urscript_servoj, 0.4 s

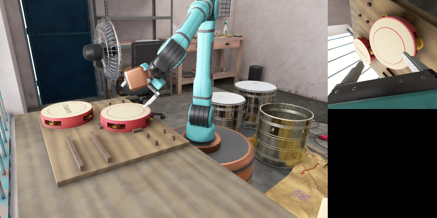R joints -38 -5 117 -45 70 12, 574 209 144, 45 -49 -74, -50 55 -67, 110. Camera 931 1053 424, -47 -81 -35, -87 50 0
servoj([-0.6587, -0.0859, 2.0433, -0.7878, 1.2287, 0.2130])
rq_move(0)

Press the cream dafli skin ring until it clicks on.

servoj([-0.4483, -0.0693, 1.9686, -0.3905, 1.1603, -0.1325])
